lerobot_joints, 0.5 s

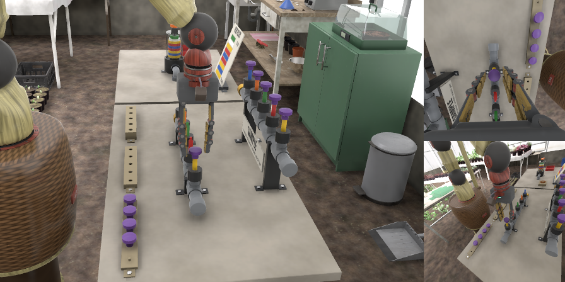R joints 10 5 32 98 0 45 -107, 533 -89 173, -1 0 -100, -99 -11 1, 44. Torso joints 249. Camera 505 -1079 697, 6 89 -46, 100 -5 4
{"j1.pos": 10.3, "j2.pos": 4.8, "j3.pos": 32.1, "j4.pos": 98.2, "j5.pos": 0.2, "j6.pos": 45.0, "j7.pos": -106.5, "grip.pos": 33, "t1.pos": 248.6}

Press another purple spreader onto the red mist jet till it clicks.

{"j1.pos": 14.1, "j2.pos": 1.6, "j3.pos": 31.6, "j4.pos": 100.6, "j5.pos": 0.2, "j6.pos": 46.4, "j7.pos": -110.4, "grip.pos": 33, "t1.pos": 248.6}
